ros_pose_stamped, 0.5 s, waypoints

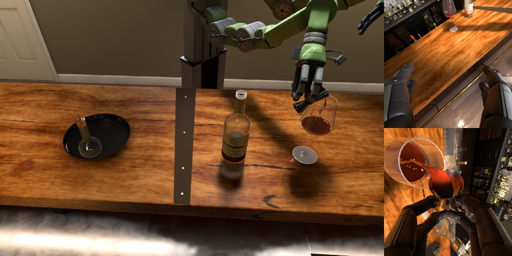R 728 -411 1354, 35 -57 -75, 52 -55 66, 13, tips 19 -16 146, 18 14 146, -18 5 143, -18 -6 143. L 673 225 1345, 27 -75 -60, -95 -12 -28, 126, tips 18 74 147, 18 -74 147, -18 -74 147, -18 74 147. Camera 1018 -1071 1851, -56 48 -68, 66 75 -1
right_pose: {position: {x: 0.7275, y: -0.4106, z: 1.3537}, orientation: {x: 0.877, y: 0.323, z: 0.072, w: 0.349}}
right_gripper: {position: 0.0134}
right_thumb: {thumb_x: 0.0190, thumb_y: -0.0158, thumb_z: 0.1460}
right_index: {index_x: 0.0184, index_y: 0.0136, index_z: 0.1458}
right_middle: {middle_x: -0.0184, middle_y: 0.0051, middle_z: 0.1428}
right_ring: {ring_x: -0.0184, ring_y: -0.0056, ring_z: 0.1429}
left_pose: {position: {x: 0.6728, y: 0.2250, z: 1.3454}, orientation: {x: 0.629, y: -0.636, z: 0.407, w: 0.188}}
left_gripper: {position: 0.1261}
left_thumb: {thumb_x: 0.0184, thumb_y: 0.0740, thumb_z: 0.1466}
left_index: {index_x: 0.0184, index_y: -0.0741, index_z: 0.1465}
left_middle: {middle_x: -0.0184, middle_y: -0.0741, middle_z: 0.1465}
left_ring: {ring_x: -0.0184, ring_y: 0.0741, ring_z: 0.1465}

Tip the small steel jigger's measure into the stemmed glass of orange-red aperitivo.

right_pose: {position: {x: 0.7311, y: -0.4007, z: 1.3735}, orientation: {x: 0.800, y: 0.353, z: -0.045, w: 0.482}}
right_gripper: {position: 0.0005}
right_thumb: {thumb_x: 0.0189, thumb_y: 0.0016, thumb_z: 0.1383}
right_index: {index_x: 0.0184, index_y: -0.0103, index_z: 0.1346}
right_middle: {middle_x: -0.0184, middle_y: -0.0093, middle_z: 0.1349}
right_ring: {ring_x: -0.0184, ring_y: 0.0091, ring_z: 0.1357}
left_pose: {position: {x: 0.6730, y: 0.2254, z: 1.3453}, orientation: {x: 0.629, y: -0.636, z: 0.407, w: 0.187}}
